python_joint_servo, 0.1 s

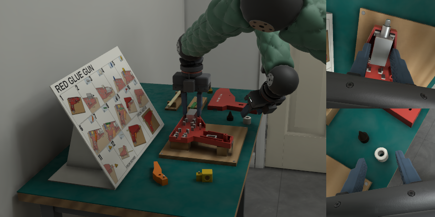R joints 129 12 -122 134 -85 94 -13, 521 -66 51, 37 -60 -71, -85 -53 0, 50. L joints 125 22 -123 107 -62 66 151, 708 -2 73, 0 0 -100, -99 13 0, 34. Torso joints 446. Base. Camera 574 1326 594, 16 -92 -36, -99 -16 -3
right.servo_j([2.247, 0.215, -2.131, 2.347, -1.485, 1.635, -0.218])
right.gripper.move(0.050)
left.servo_j([2.185, 0.386, -2.149, 1.863, -1.081, 1.148, 2.643])
left.gripper.move(0.034)
torso.move(0.446)
base.move(0.000, 0.000, 0.000)

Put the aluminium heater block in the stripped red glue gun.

left.servo_j([2.185, 0.385, -2.150, 1.863, -1.083, 1.148, 2.645])
left.gripper.move(0.036)
